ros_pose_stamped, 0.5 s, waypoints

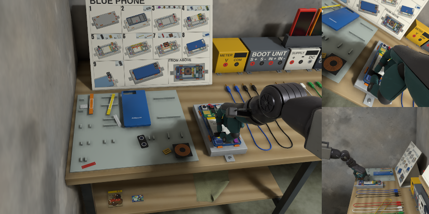R 433 -496 51, 16 13 -98, 40 -91 -6, 0, tips 18 36 104, 20 57 103, 6 33 76, -8 29 69, -17 31 61. Base. Camera 487 56 588, 15 -74 -65, -97 -25 6
pose: {position: {x: 0.4331, y: -0.4960, z: 0.0513}, orientation: {x: -0.974, y: -0.201, z: -0.092, w: 0.049}}
gripper: {position: 0.0000}
thumb: {thumb_x: 0.0180, thumb_y: 0.0362, thumb_z: 0.1045}
index: {index_x: 0.0196, index_y: 0.0574, index_z: 0.1034}
middle: {middle_x: 0.0064, middle_y: 0.0328, middle_z: 0.0763}
ring: {ring_x: -0.0079, ring_y: 0.0290, ring_z: 0.0691}
little: {little_x: -0.0170, little_y: 0.0307, little_z: 0.0613}
base: {forward: 0.0000, left: 0.0000, turn_left: 0.000}

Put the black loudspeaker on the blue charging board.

pose: {position: {x: 0.4243, y: -0.5001, z: 0.0421}, orientation: {x: -0.974, y: -0.201, z: -0.089, w: 0.048}}
thumb: {thumb_x: 0.0184, thumb_y: 0.0390, thumb_z: 0.1023}
index: {index_x: 0.0197, index_y: 0.0545, index_z: 0.1018}
middle: {middle_x: 0.0063, middle_y: 0.0327, middle_z: 0.0768}
ring: {ring_x: -0.0082, ring_y: 0.0288, ring_z: 0.0679}
little: {little_x: -0.0164, little_y: 0.0308, little_z: 0.0621}
base: {forward: 0.0003, left: 0.0005, turn_left: 0.000}
